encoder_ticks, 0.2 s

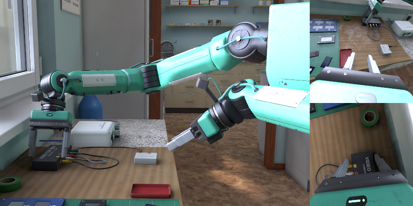R joints 11 70 -7 86 -93 74 -45, 555 -599 43, 32 27 -91, 67 -75 1, 82. L joints 75 1 -99 115 23 -59 -112, 394 -263 112, 37 -73 -57, -89 -45 0, 40. Torso joints 597. Camera 1045 306 361, -70 -69 -17, -70 71 1
2172,2846,1966,3027,989,2892,1534,82,2899,2054,923,3352,2307,1381,769,40,597

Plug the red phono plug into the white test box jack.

2083,2902,2038,3089,1035,2880,1567,82,2899,2055,922,3352,2306,1381,770,40,597
